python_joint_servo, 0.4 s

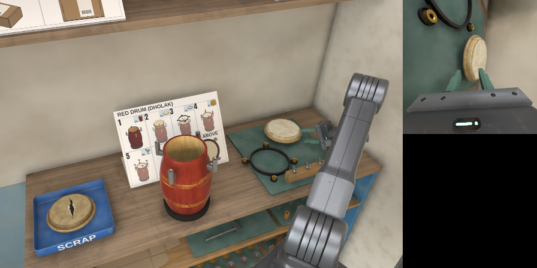R joints 71 71 53 70 64 -26, 435 -582 76, 86 9 -50, 50 5 87, 41. Torso joints 474. Base. Camera -112 510 967, 59 -52 -62, -66 -75 0
arm.servo_j([1.241, 1.237, 0.929, 1.229, 1.110, -0.454])
arm.gripper.move(0.041)
torso.move(0.474)
base.move(0.000, 0.000, 0.000)

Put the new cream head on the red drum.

arm.servo_j([1.237, 1.237, 0.935, 1.232, 1.103, -0.460])
